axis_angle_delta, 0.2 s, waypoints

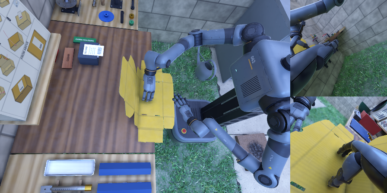R 569 -25 778, 1 2 -100, 3 100 2, 83, tips 17 -4 123, 28 94 125, 6 96 124, -17 95 121. L 344 38 671, 21 -41 -89, -39 80 -46, 28, tips 58 -103 74, 33 -142 97, 6 -153 102, -22 -144 97. Base. Camera 739 359 1636, -16 -38 -91, -99 3 16

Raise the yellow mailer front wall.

right position: 0.0 -0.3 -1.1; rotation: 0.89 0.45 -0.08 1.0; gripper: 6.8; thumb: 0.0 0.9 0.1; index: 0.0 -0.3 0.0; middle: 0.0 -0.3 0.0; ring: 0.0 0.0 0.0
left position: 2.0 -0.1 0.2; rotation: 0.15 0.99 -0.05 0.3; gripper: 2.8; thumb: 0.0 0.0 0.0; index: 0.0 -0.1 0.0; middle: 0.0 0.0 0.0; ring: 0.0 0.1 0.1
base: 0.0 0.0 0.0
